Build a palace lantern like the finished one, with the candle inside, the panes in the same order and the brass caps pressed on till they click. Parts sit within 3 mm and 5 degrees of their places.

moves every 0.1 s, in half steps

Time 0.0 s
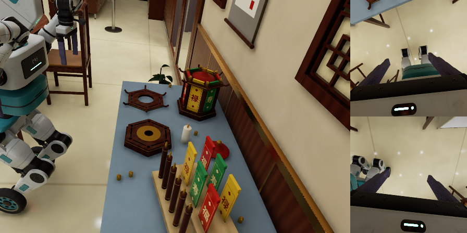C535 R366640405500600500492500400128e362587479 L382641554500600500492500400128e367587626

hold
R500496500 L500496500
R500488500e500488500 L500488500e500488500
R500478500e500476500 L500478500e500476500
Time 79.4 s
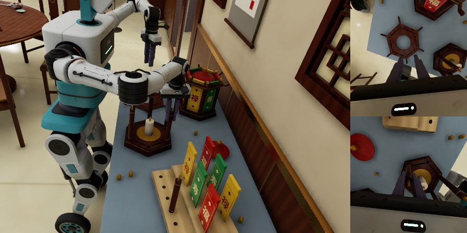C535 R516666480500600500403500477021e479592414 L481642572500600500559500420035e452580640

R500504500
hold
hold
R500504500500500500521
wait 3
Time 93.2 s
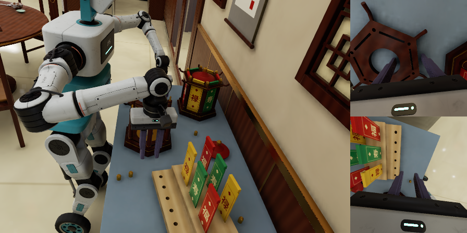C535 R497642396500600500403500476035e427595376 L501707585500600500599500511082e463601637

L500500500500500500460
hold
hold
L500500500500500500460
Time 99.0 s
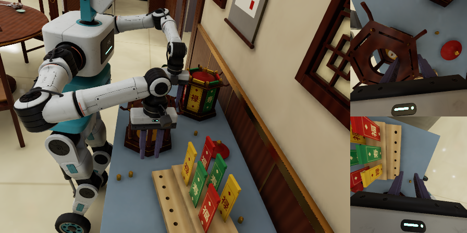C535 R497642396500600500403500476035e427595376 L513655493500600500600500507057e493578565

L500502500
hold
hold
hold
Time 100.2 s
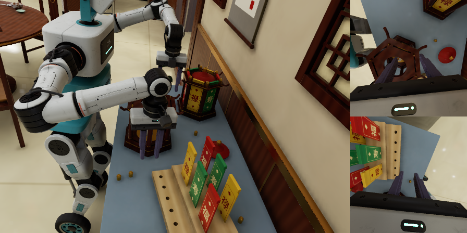C535 R497642396500600500403500476035e427595376 L508641508500600500600500510072e490569581

L470512613501492502500
L474512616501492502500
L478512616501492502500e461506607
L485516611503490501500
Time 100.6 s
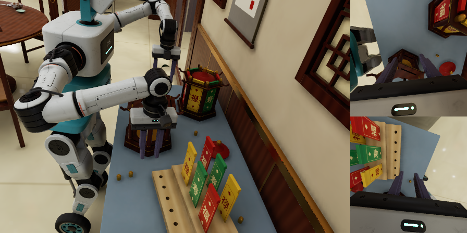C535 R497642396500600500403500476035e427595376 L502643529500600499599500514072e483570605

L488522605503490501500
L493538605501490502500
L496550607501490502500
L499552608503490501500
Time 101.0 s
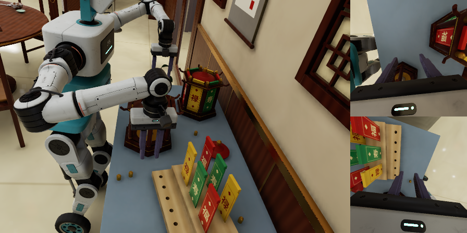C535 R497642396500600500403500476035e427595376 L500651556500600499597500523072e472578625

L503552606502492499500e435542571
L509552604500492500500e434538561
L513552604501490502500
L516552605503490501500
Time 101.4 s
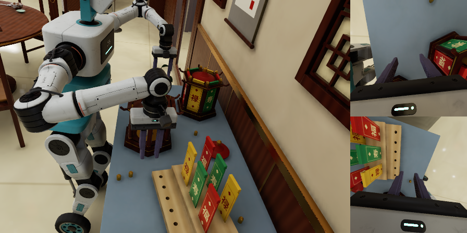C535 R497642396500600500403500476035e427595376 L501662579500600499596501530072e457587639

L520552604502490499500
L524552602502490499500
L526552601502492499500
L530552601502492499500
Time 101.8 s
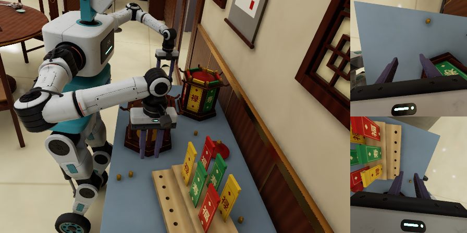C535 R497642396500600500403500476035e427595376 L506674601500600499593501536072e446595645

L535552601502492499500
L538552598502494499500e500506500
L540552595502494499500e511502496
L539556584502494499500e521504492
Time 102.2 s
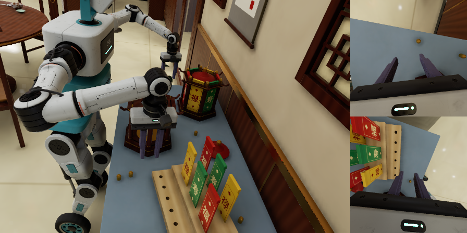C535 R497642396500600500403500476035e427595376 L514686623499600500591501541072e445597646

L535558570
L526550547501498497500
L515538528
L507520512
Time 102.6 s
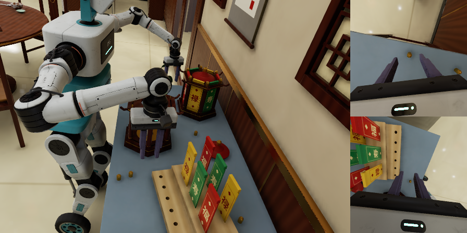C535 R497642396500600500403500476035e427595376 L518696634500600500590500543072e450599644

hold
hold
hold
hold
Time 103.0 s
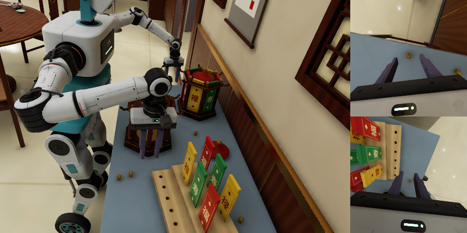C535 R497642396500600500403500476035e427595376 L519697635500600500590500543072e451599644

L500524500500500500464
L500546500
L498546501499500503500
L500532500
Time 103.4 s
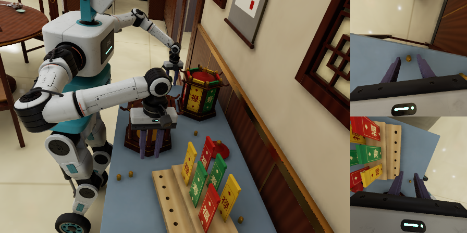C535 R497642396500600500403500476035e427595376 L519705635499600500590501543042e454601642

L500516500
hold
L500500500
hold
hold
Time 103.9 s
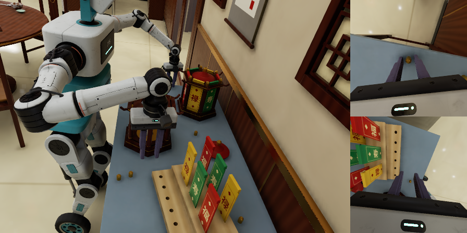C535 R497642396500600500403500476035e427595376 L519707635499600500590501543036e455602642

hold
L500500500500500500464
hold
hold
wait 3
